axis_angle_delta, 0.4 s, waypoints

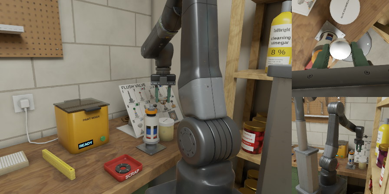R 453 -95 223, 1 -1 -100, -47 -88 1, 42. Base. Camera -262 316 417, 89 -40 -21, -41 -91 0

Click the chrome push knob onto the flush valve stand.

position: -2.0 6.8 1.8; rotation: 0.04 0.03 1.00 14.0; gripper: 3.4
base: 0.0 0.0 0.0
